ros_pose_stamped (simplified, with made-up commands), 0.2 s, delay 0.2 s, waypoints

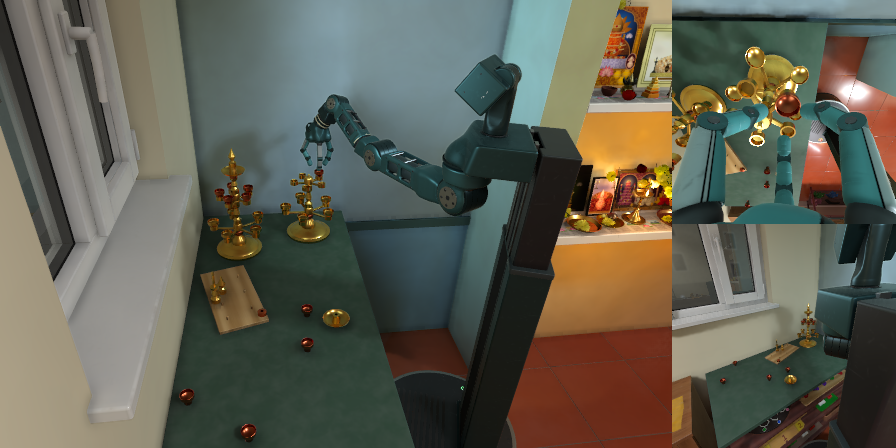R 579 -410 284, -1 1 -100, -99 16 1, 44, tips 0 -31 152, 27 15 153, -26 15 152. Base. Camera 183 1200 1019, 17 -84 -51, -98 -21 3
pose: {position: {x: 0.5789, y: -0.4104, z: 0.2841}, orientation: {x: -0.649, y: 0.761, z: 0.006, w: 0.002}}
gripper: {position: 0.0444}
thumb: {thumb_x: 0.0000, thumb_y: -0.0305, thumb_z: 0.1524}
index: {index_x: 0.0266, index_y: 0.0154, index_z: 0.1527}
middle: {middle_x: -0.0261, middle_y: 0.0151, middle_z: 0.1522}
base: {forward: 0.0000, left: 0.0000, turn_left: 0.000}

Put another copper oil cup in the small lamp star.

pose: {position: {x: 0.6022, y: -0.2825, z: 0.2841}, orientation: {x: -0.722, y: 0.692, z: 0.005, w: -0.001}}
gripper: {position: 0.0442}
thumb: {thumb_x: 0.0000, thumb_y: -0.0298, thumb_z: 0.1523}
index: {index_x: 0.0267, index_y: 0.0155, index_z: 0.1526}
middle: {middle_x: -0.0264, middle_y: 0.0149, middle_z: 0.1522}
